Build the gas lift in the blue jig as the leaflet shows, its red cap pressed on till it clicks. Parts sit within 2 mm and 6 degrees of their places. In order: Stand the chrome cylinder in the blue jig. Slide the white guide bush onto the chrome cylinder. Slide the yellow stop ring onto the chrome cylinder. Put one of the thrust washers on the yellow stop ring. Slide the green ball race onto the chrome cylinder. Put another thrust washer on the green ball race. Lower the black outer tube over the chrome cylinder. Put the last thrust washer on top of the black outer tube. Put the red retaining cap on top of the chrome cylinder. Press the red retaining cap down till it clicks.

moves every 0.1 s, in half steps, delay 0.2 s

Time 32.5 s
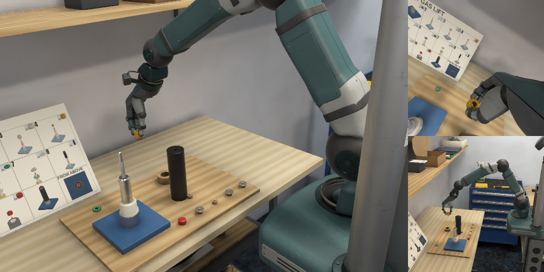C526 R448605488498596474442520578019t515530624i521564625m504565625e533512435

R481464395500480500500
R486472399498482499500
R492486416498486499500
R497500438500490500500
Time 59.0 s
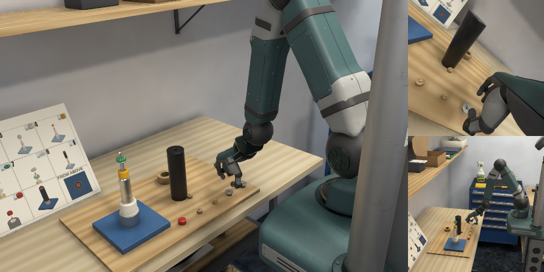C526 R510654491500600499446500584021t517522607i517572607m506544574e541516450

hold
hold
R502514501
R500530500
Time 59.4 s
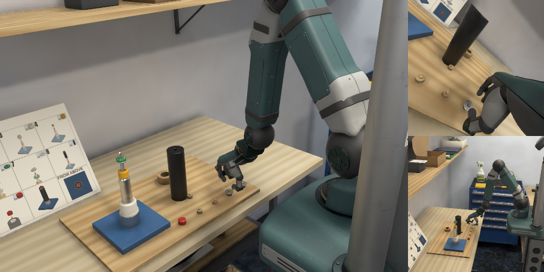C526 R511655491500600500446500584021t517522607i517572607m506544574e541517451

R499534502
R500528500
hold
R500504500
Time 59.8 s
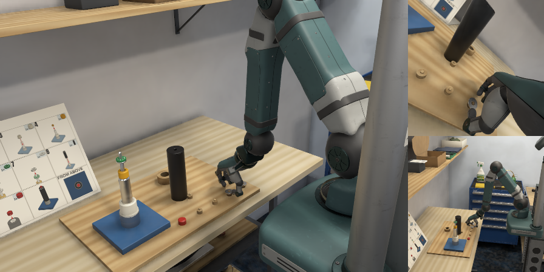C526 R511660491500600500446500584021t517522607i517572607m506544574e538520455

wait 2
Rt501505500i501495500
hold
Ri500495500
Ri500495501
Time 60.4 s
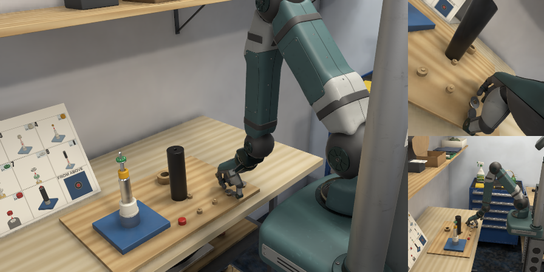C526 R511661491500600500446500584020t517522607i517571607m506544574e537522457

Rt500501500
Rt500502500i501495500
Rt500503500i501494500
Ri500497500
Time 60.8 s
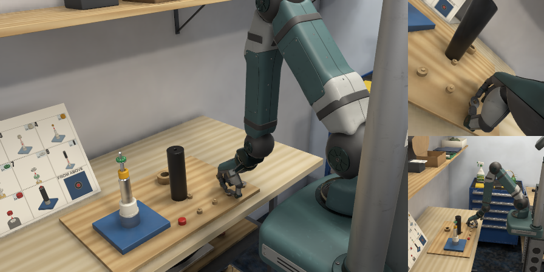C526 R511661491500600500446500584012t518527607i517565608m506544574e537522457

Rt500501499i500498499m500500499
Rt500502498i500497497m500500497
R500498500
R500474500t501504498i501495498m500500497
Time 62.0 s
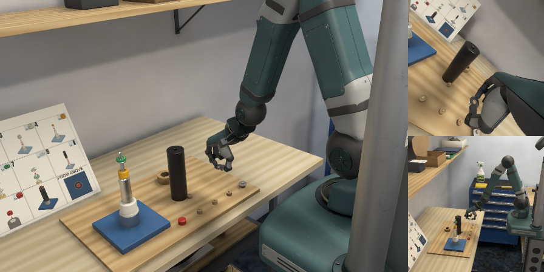C526 R502636489500600501438500579009t518529607i518563608m506544567e549506434

R415424459500478500500
R410430456499478502500
R408438452499476502500
R403446447500476500500
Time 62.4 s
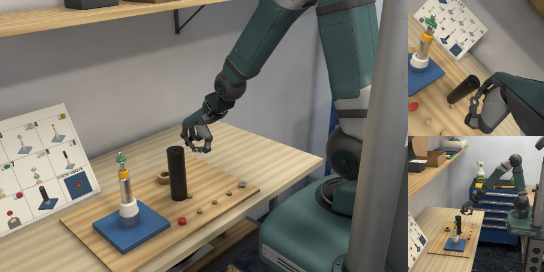C526 R487619482501600500427500568009t518529607i518563608m506544565e554503422

R403452445500476500500
R401460439499476502500
R401468436499478502500
R404480438499478502500
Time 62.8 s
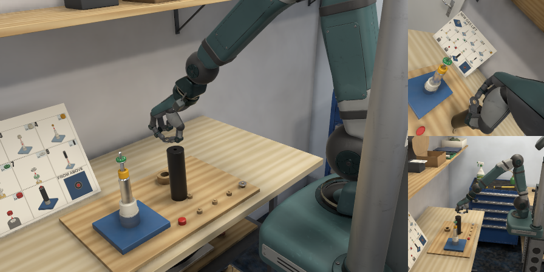C526 R468607473501600501417500555009t518529607i518563608m506544565e553502419

R411490442500480500500
R433500453500486500500
R455506466499492502500
R478506482499496502500
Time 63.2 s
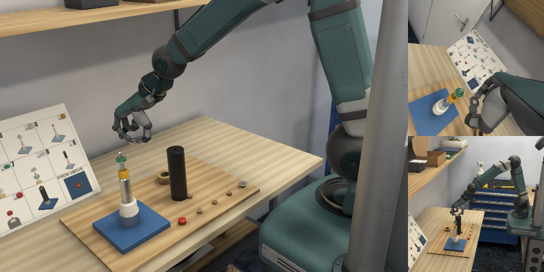C526 R449602461500600501409500542009t518529607i518563608m506544565e546504420

hold
hold
R499500497
hold
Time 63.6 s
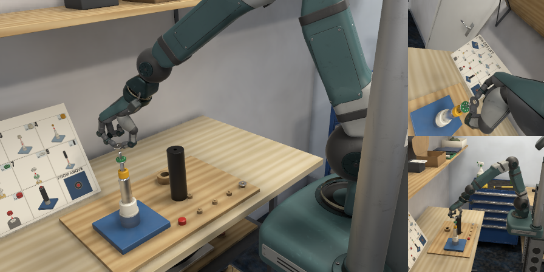C526 R443603457500600500407500538009t518529607i518563608m506544565e542505420

hold
hold
R502502501496508502500
R503506502490516506500
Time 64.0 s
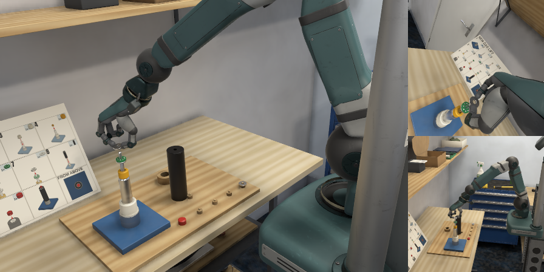C526 R443603457500600500407500538009t518529607i518563608m506544565e542505420

R503508502487520506500
R501508503486522508500
R501508503489518507500
R503510502492514505500
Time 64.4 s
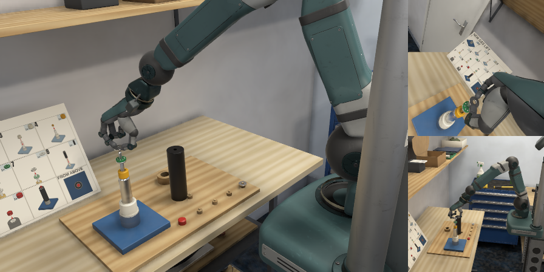C526 R443604457496600493412500548009t518529607i518563608m506544565e542505420

R502516501
R500522500
R500526500500500500500
R500526500
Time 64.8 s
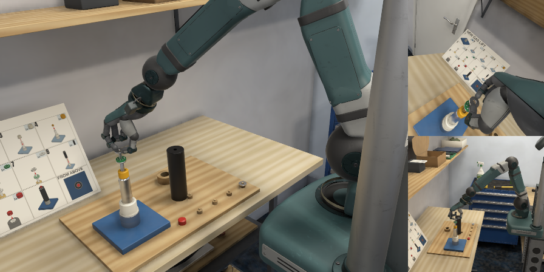C526 R443606457492599489416500555009t518529607i518563608m506544565e541506421

R502516501
hold
hold
hold
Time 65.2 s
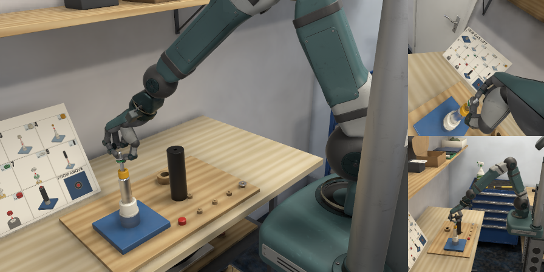C526 R443610457492599489416500555009t518529607i518563608m506544565e539507422

Ri501496499m500501499
Rt500501500i500499500m500500499
Rt500499500i500501500m500499500
Rt500496501i500503500m500499501
Rt499494501i499505500
Rt499492501i499510500m500500504
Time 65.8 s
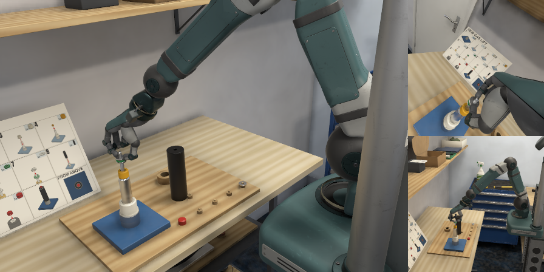C526 R443610457492599489416500555009t518529607i518563608m506544565e539507422

Rt499496499i499507499m500500506
Ri499503499m500500506
R500498500m500500505
R500486500
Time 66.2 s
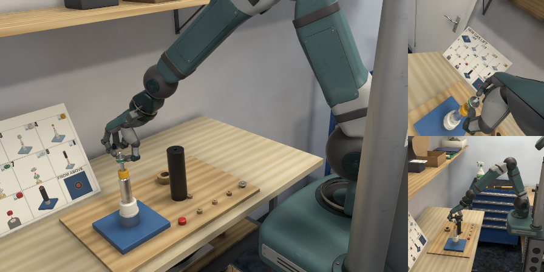C526 R443611457492599489416500555021t517521608i517572608m506543569e539507422

R500474500t500501500
R500466500
R500470500
R500482500m500500501
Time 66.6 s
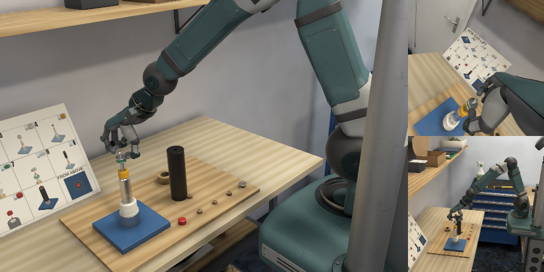C526 R443608457492599489416500555020t517522607i517572607m506543573e540506421

hold
R500498500
hold
hold
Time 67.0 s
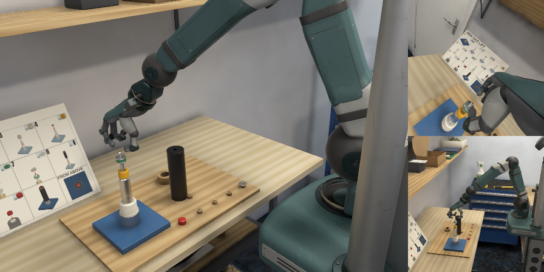C526 R443604457492599489416500555020t517523607i517572607m506543574e542505420

Rt500498503i500503506m500500504
Rt501489513i500514515m499503520
Rt501478517i502526517m498524542
Rt500471512i503528509m498555544
Rt500476504i505518502m499553529
Rt498486500i503507499m500536509
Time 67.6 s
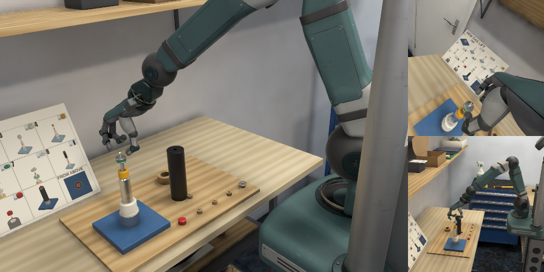C526 R443604457492599489416500555040t518512619i516587623m505547597e542505420

Rm500518500
hold
R502502504t499508501i500495501m500494499
R521508524501504498500t499515502i500488501m500488500
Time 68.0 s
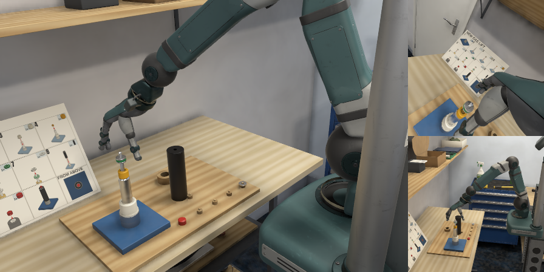C526 R443604457492599489416500555096t516488623i521605624m504601626e542505420

R541516548504506498500i500486500m500488500
R560522568507508497500i501489500m500495500
R570528581509510493500t500504500i501496500m500495500
R576528587509512493500i500497500m500495500
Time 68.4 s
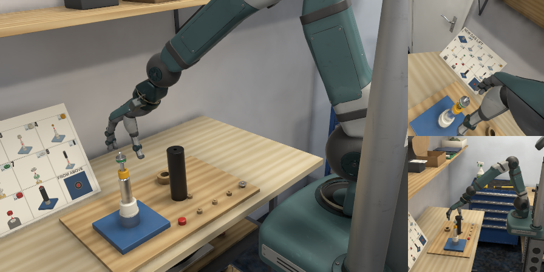C526 R447606461493599490418500557079t515499624i521593626m504594625e543505421

R577528590509512493500t500502498
R573524585507510492500t500498500i500496500
R564522576507510492500t500509500i500491500m500495499
R550516557506508494500t500503500i500498500m500499500
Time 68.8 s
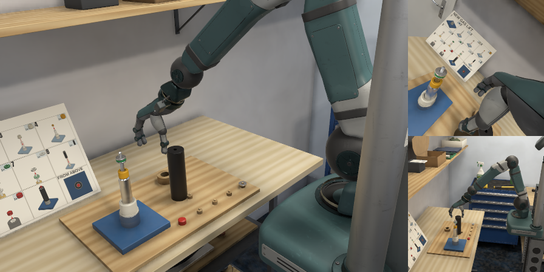C526 R462611478496600496422499563068t515505625i521588625m504588625e546505425

R533510538t500510500i500496500m500497500
R518504520t500497500i500505500m500502501
R508502510m500502500
Rt500495499
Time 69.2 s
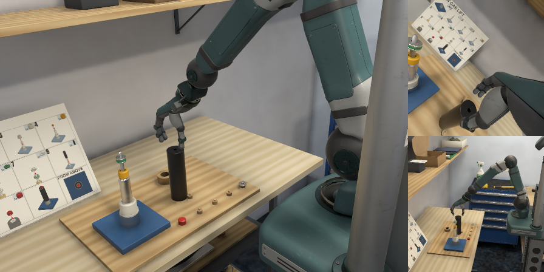C526 R472615489500600500426500567059t515510625i521583625m504585625e547505428

R502500501500500500500i500502500
hold
hold
R500522500
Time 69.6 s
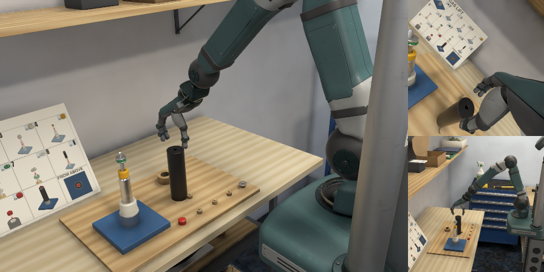C526 R473615490500600500426500567065t515507624i521587625m504587625e547505429

R500544500
R499552502
R499540502
R500524500
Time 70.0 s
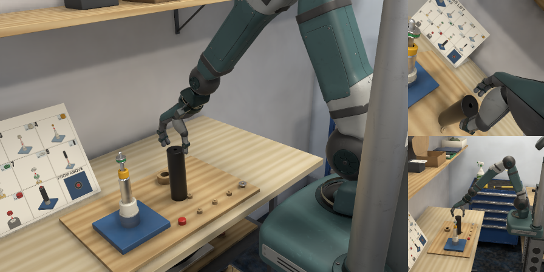C526 R473621491500600500426500567066t515506624i521587625m504587625e545507431

hold
hold
hold
Rt500506500i500495500m500495500
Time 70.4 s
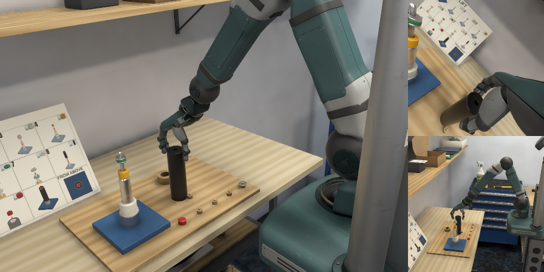C526 R473625491500600500426500567066t515506624i521587625m504587625e541508433

hold
Rt500506500m500495500
Rt500505500i500495500m500495500
Rt500505500i500495500m500495500
Ri500495500m500495500
